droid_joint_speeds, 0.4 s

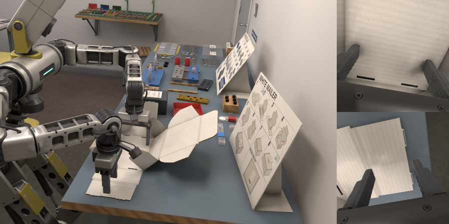R joints 81 65 -81 107 90 -89 43, 421 -293 42, 1 7 -100, -2 -100 -7, 60. L joints 90 16 -96 93 89 -84 -15, 425 11 15, 0 0 -100, -100 2 0, 100. Torso joints 356. Base. Camera 654 -1108 677, -8 90 -43, 99 12 7

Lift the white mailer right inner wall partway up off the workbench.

[-0.14, -0.01, -0.05, 0.01, -0.11, 0.16, 0.01, 0.45, -0.01, 0.00, -0.01, -0.01, -0.01, 0.01, 0.00, 0.09, 0.000, 0.000, 0.000, 0.000]
